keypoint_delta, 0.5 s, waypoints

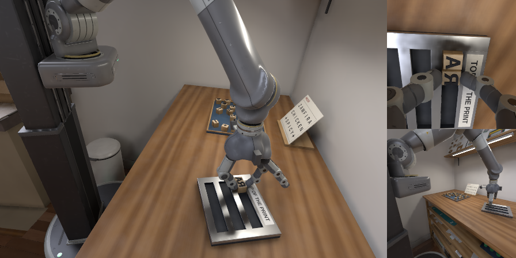R 158 437 429, 7 100 1, 98 -7 16, 22, tips 0 -24 176, 30 115 165, 0 21 178, -30 113 166. Base. Camera 484, 3 53 85, 100 -5 0

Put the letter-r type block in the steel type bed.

R500500500496500500505500501t500498500i500501500m500502500r500501500 B500500500
